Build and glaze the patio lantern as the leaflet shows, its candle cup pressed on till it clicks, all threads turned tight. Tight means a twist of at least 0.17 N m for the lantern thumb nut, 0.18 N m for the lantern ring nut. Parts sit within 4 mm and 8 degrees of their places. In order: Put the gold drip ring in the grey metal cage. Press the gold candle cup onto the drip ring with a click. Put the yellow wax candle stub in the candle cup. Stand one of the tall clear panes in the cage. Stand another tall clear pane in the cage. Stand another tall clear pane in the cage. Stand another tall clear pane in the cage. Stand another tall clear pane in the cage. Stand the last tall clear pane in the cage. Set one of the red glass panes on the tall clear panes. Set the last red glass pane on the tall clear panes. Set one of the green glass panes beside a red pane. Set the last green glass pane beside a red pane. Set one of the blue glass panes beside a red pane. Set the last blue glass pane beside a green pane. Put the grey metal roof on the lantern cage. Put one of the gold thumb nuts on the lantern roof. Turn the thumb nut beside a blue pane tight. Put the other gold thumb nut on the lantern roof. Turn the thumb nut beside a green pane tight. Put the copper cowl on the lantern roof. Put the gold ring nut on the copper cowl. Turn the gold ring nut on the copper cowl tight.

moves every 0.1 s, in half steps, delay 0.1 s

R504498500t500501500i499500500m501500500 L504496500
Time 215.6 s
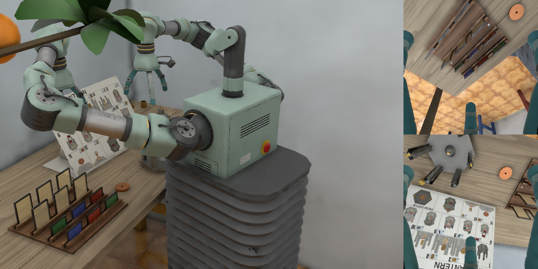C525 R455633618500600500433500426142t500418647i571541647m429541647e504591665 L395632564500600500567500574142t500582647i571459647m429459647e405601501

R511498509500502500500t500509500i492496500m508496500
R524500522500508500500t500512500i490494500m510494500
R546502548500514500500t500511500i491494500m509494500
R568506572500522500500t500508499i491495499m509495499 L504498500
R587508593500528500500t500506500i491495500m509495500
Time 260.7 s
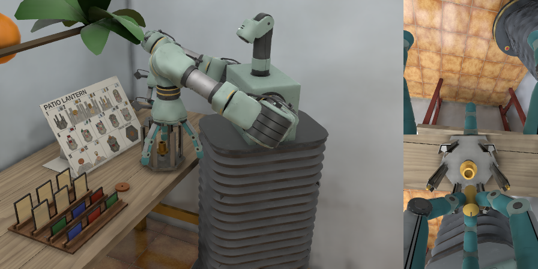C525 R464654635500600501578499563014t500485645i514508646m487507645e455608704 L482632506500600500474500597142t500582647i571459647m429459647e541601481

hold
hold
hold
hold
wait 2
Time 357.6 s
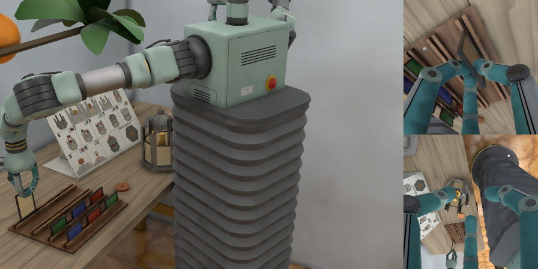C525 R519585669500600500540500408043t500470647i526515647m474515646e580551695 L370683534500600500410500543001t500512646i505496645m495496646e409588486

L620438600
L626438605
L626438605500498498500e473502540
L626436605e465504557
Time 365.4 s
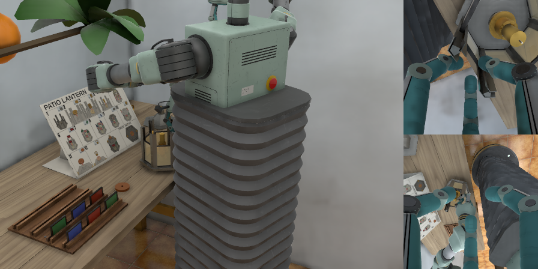C525 R519585670500600500540500408043t500470647i526515647m474515646e579551695 L480674628499600501407499537024t500520646i517490647m483490647e419611595

L387436410
L374444399500504498500
L370448397500504500500
L372448395500504500500
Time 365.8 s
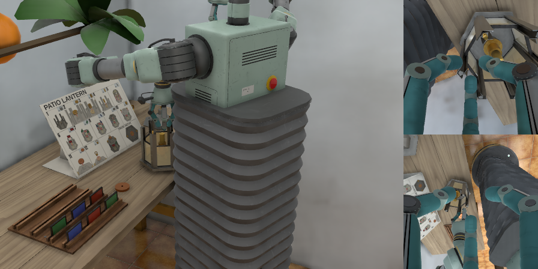C525 R519585670500600500540500408043t500470647i526515647m474515646e579551695 L465663617500600500407500537025t500521647i518490647m483490647e406602579

L372448395
L374450395500504500500
L374454393
L381464384500504500500
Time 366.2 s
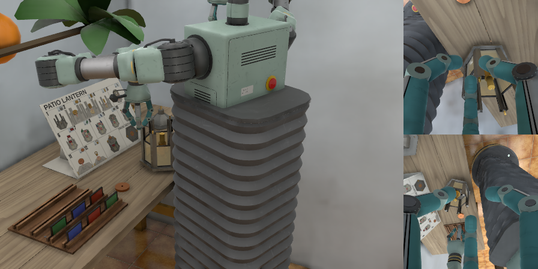C525 R519585670500600500540500408043t500470647i526515647m474515646e580551695 L445655601500600500408500539025t500521647i518490647m483490647e395593552

L390476373500504502500
L405494358498504502500
L422514351498504502500
L438544354
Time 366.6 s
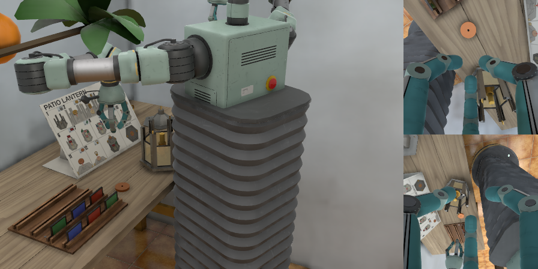C525 R519585669500600500540500408043t500470647i526515647m474515646e580551695 L429651585500600501409500541025t500521647i518490647m483490647e395587520

L453574366500504500500
L468608397
L480634430
L489650463e502536504
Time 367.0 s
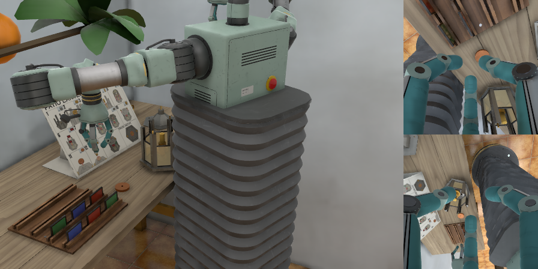C525 R519585669500600500540500408043t500470647i526515647m474515646e580551695 L418660561501600500410500543025t500521647i518490647m483490647e404587494

L497652482e487542533
L500630494e483540541
L504598496e487536535
L504558498e492526523
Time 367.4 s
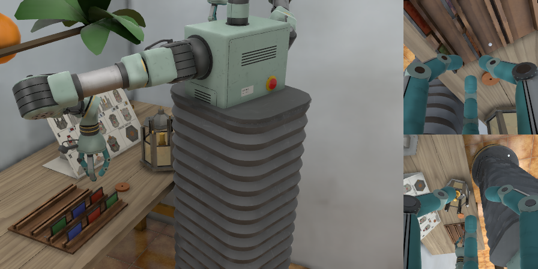C525 R519585669500600500540500408043t500470647i526515647m474515646e579551695 L416684557501600500410501543025t500521647i518490647m483490647e404593495

hold
hold
hold
hold
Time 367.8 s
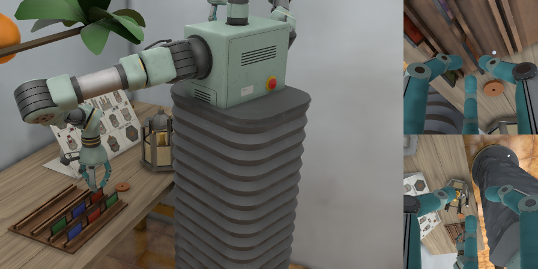C525 R519585669500600500540500408043t500470647i526515647m474515646e579551695 L417691557500600500410500543025t500521647i518490647m483490647e403596498

hold
hold
hold
L504496502
hold
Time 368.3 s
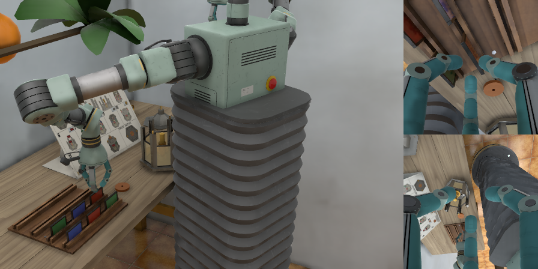C525 R519585669500600500540500408043t500470647i526515647m474515646e579551695 L416691557500600500410500543025t500521647i518490647m483490647e403596498

hold
hold
hold
L502514500
L502530500t500495500i496502500m504502500
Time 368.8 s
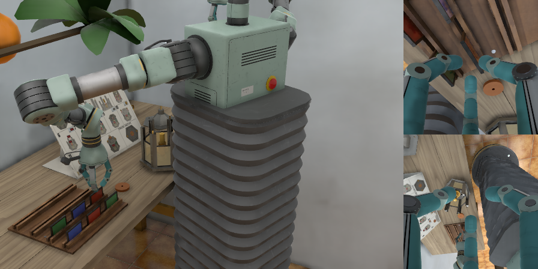C525 R519585669500600500540500408043t500470647i526515647m474515646e579551695 L417691557500600500410500543025t500521647i518490647m483490647e403596498

L502544498m505503500
L502544498t500495500i495503500
L502532498t500495500i495503500m505503500
Lt500495500i495503500m505503500
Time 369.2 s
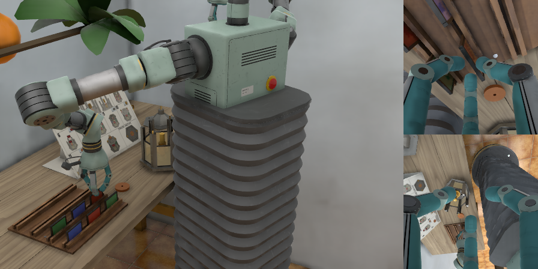C525 R519585669500600500540500408043t500470647i526515647m474515646e579551695 L417697557500600500410500543016t500516647i515491647m486492647e403598500

Lt500495500i495503500m505503500
L502500500t500500499i495503500m501501500
Lt500500499i495504499
Li494504499m500500499
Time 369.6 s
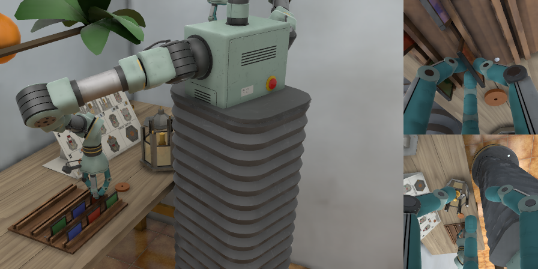C525 R519585669500600500540500408043t500470647i526515647m474515646e579551695 L417699557500600500410500543008t500513647i510494648m490494648e403600501

Lt500494498i494504496m507504496
Lt500486493i485509489m517510489
Lt500479488i477514481m524515482
Lt500478487i476516480m524515482
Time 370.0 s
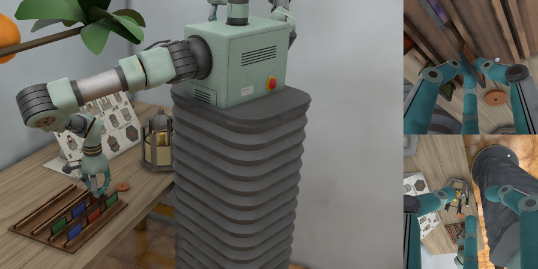C525 R519585669500600500540500408043t500470647i526515647m474515646e579551695 L417699557500600500410500543003t500513647i506495646m493495646e403600501

L502494498m522515483
L502478498i477515481
L502458498
L504436500i478516481
L505422506i477515481m523515482
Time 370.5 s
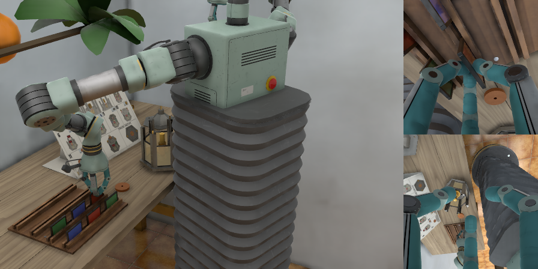C525 R519585669500600500540500408043t500470647i526515647m474515646e579551695 L416697557500600500410500543001t500512646i505495646m494495645e403599500

L515418531500498500500
L525418560
L540422594
L549420616500498500500e458502619
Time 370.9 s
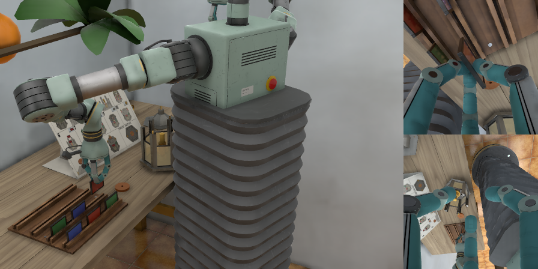C525 R519585669500600500540500408043t500470647i526515647m474515646e579551695 L418685560500600500410500543001t500512646i505496646m495496645e403595499

L554420629498496500500
L557418633
L557420633500496500500
L559420633500496500500
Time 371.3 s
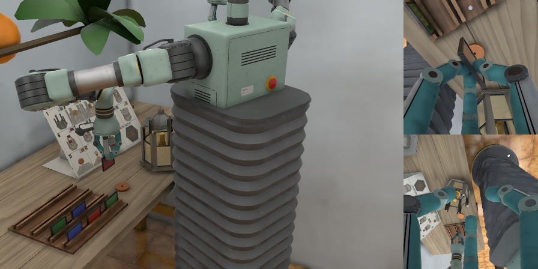C525 R519585669500600500540500408043t500470647i526515647m474515646e579551695 L425674579500600500409500541001t500512646i505496646m495496645e396595518

L557420633
L559420635500496500500
L559428639502496500500
L561440641504496500500
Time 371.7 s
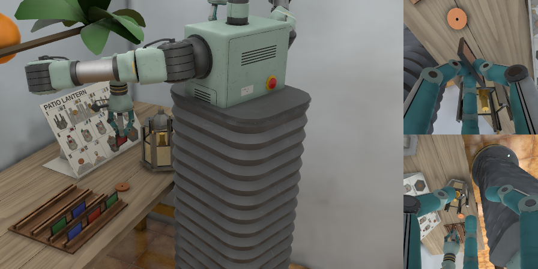C525 R519585669500600500540500408043t500470647i526515647m474515646e579551695 L434662600500600500408500539001t500512646i505496646m495496645e394593543

L562460646506496500500
L562476644510496501500
L559494637512496501500
L552506621512498501500
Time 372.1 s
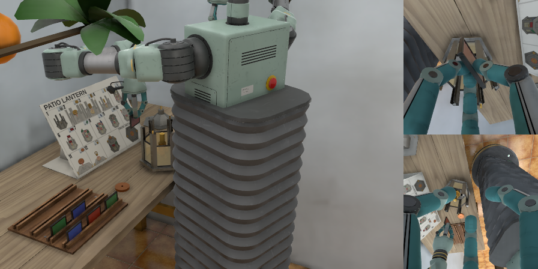C525 R519585670500600500540500408043t500470647i526515647m474515646e580551695 L443654623500600502407499537001t500512646i505496646m495496645e399591568

L539524586510498499500
L524532550
L510530519
L502518502502500500500
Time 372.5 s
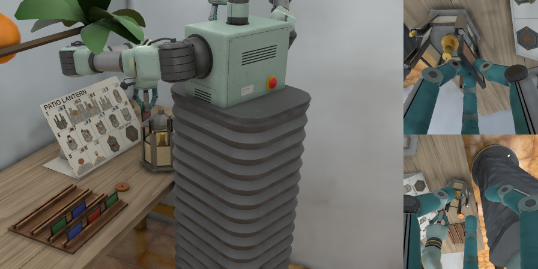C525 R519585670500600500540500408043t500470647i526515647m474515646e580551695 L450656638500600506407498536001t500512646i505496646m495496645e405594581

hold
hold
hold
hold
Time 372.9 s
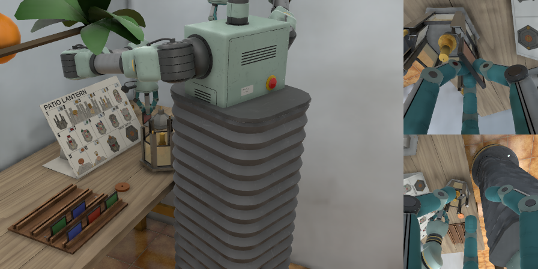C525 R519585670500600500540500408043t500470647i526515647m474515646e580551695 L451659640500600507407497536001t500512646i505496646m495496645e406596582

hold
hold
L498496494
hold
hold
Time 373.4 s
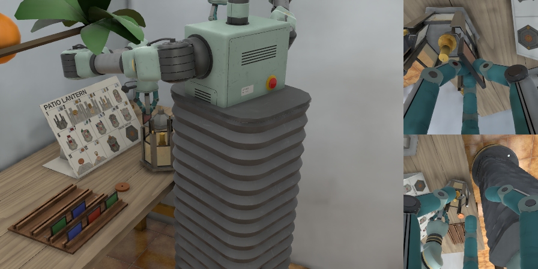C525 R519585670500600500540500408043t500470647i526515647m474515646e580551695 L451659640500600507407497536001t500512646i505496646m495496645e406596582

hold
hold
L500500498
L500506496
L500510496
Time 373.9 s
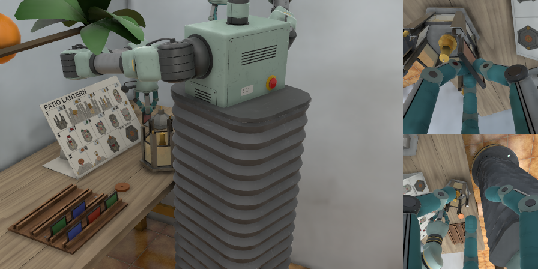C525 R519585670500600500540500408043t500470647i526515647m474515646e580551695 L451659639500600507407497536001t500512646i505496646m495496645e406596581

L500512494
L498510494
L499508492
L498508494498498500500
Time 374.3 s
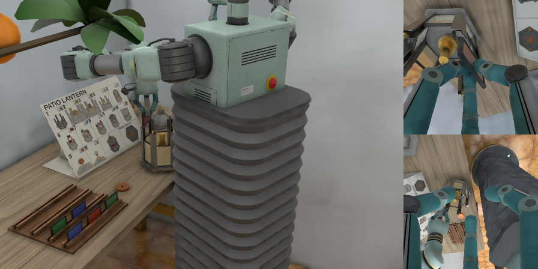C525 R519585670500600500540500408043t500470647i526515647m474515646e580551695 L450661639500600507407497536001t500512646i505496646m495496645e406597581

L500508496496498502500
L502510500492498501500
L504510502492500503500
L504510504492500503500
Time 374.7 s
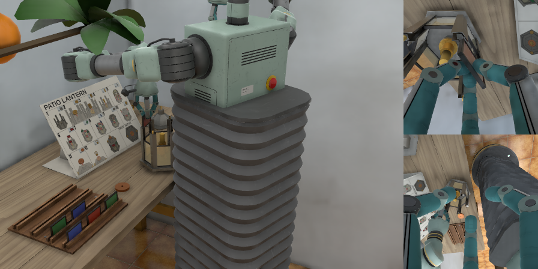C525 R519585670500600500540500408043t500470647i526515647m474515646e580551695 L450663639499600505407498535001t500512646i505496646m495496645e406598582

L502506502494500503500
hold
hold
hold
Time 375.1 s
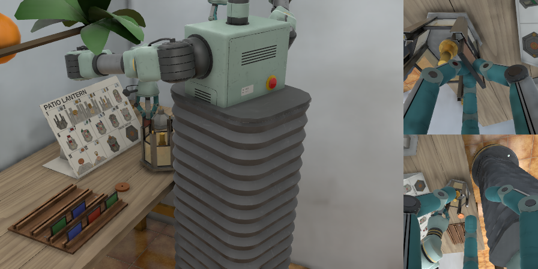C525 R519585670500600500540500408043t500470647i526515647m474515646e580551695 L451665640498600501407497535001t500512646i505496646m495496645e408598584

L500512496
L500528496
L500542496
L500548498
L500542498
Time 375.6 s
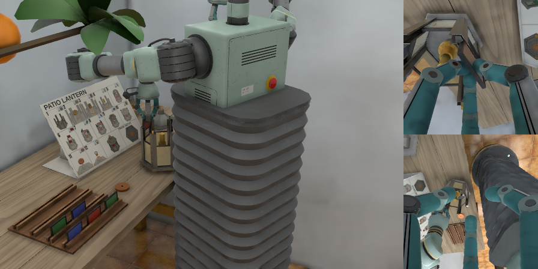C525 R519585670500600500540500408043t500470647i526515647m474515646e580551695 L451668640498600501407497535001t500512646i505496646m495496645e408600584

L500532498t500484491i482512486m518512486
L500518496t500494497i493504496m506504496
L500510496t500501500i501500500m499500500
Lt500502500i502499500m498499500
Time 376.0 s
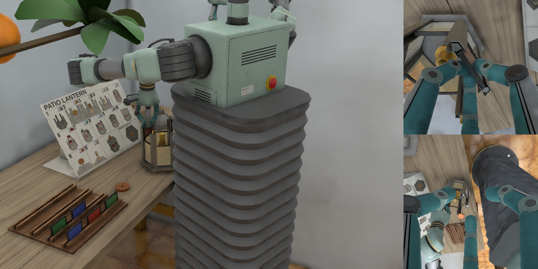C525 R519585670500600500540500408043t500470647i526515647m474515646e580551695 L451674640498600501407497535002t500512646i506495646m494495645e409604584

Lt500503500i503499500m497499500
Lt500504500i503498500m497498500
Lt500505500i507497500m493497500
Lt500503500m494497501
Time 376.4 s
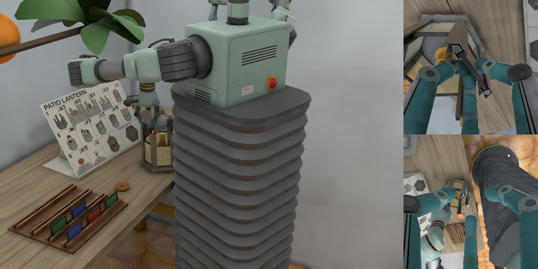C525 R519585670500600500540500408043t500470647i526515647m474515646e580551695 L451675640498600501407497535009t500516646i508494646m492494646e409605584

Lt500499500m495498501
L500492498t500502500i505498501m495498501
L500474498500500498500t500502500
L498452494m497499500
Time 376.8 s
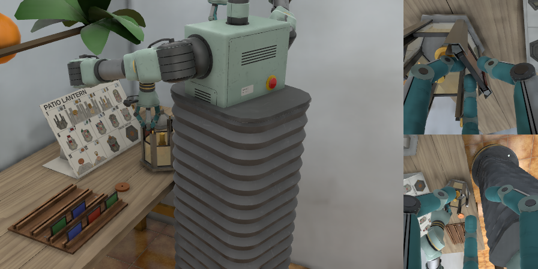C525 R519585670500600500540500408043t500470647i526515647m474515646e580551695 L451675640498600501407497535018t500518646i514491646m486491646e409605584

L485438469498502496500i502499500
L469438437
L448454399
L433474368498502498500
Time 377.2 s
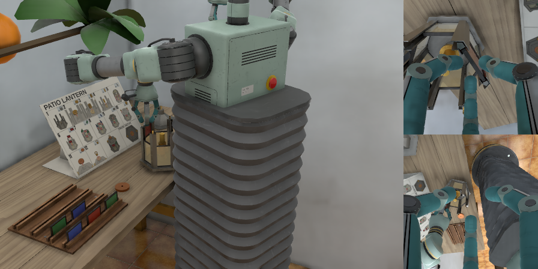C525 R519585670500600500540500408043t500470647i526515647m474515646e580551695 L449667637499600501407499536024t500520646i517490647m483490646e406600581

L422490347498504498500e442478347
L419498339e452478333
L423504337
L429508336500504500500
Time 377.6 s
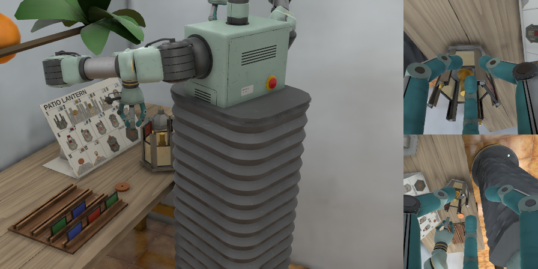C525 R519585669500600500540500408043t500470647i526515647m474515646e580551695 L438664616500600500407500537025t500520646i518490647m483490646e397596559

L437516334
L446524331500504500500
L458534330498504500500
L468542331
